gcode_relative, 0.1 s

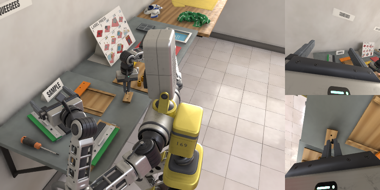R 300 -266 928, 0 0 -100, 85 53 0, 10. L 399 259 1258, 86 -50 -7, -50 -87 2, 110. Base. Camera -77 853 1861, 19 -75 -63, -96 -29 5

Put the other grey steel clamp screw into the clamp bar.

T1 G91 G1 X-0.6 Y17.1 Z1.5 A0.0 B0.1 C7.8 S0.4
